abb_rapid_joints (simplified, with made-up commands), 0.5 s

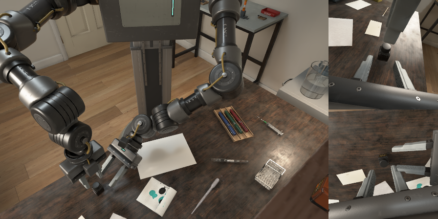R joints 87 23 -106 78 -70 -1 101, 594 -210 88, 4 2 -100, -70 71 -2, 36. L joints 62 -1 -114 75 9 -36 -96, 562 -179 31, 61 -63 -48, -72 -70 1, 47. Torso joints 732. Base. Camera 932 -19 707, -70 6 -71, 8 100 0
T_ROB_R: MoveAbsJ [87.1,23.2,-105.7,78.2,-70.5,-0.6,101.0], v10, fine, tool0;
T_ROB_R: g_MoveTo 36.1;
T_ROB_L: MoveAbsJ [61.5,-1.3,-114.4,75.0,9.5,-36.3,-96.4], v10, fine, tool0;
T_ROB_L: g_MoveTo 47.5;
Set_torso [732.3];
Set_base [0.0,0.0,0.0];

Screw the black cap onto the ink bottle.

T_ROB_R: MoveAbsJ [83.5,42.3,-97.8,98.3,-44.9,-20.2,93.5], v200, fine, tool0;
T_ROB_L: MoveAbsJ [72.9,6.4,-101.9,93.6,-24.3,-34.1,-78.0], v200, fine, tool0;
Set_torso [730.9];
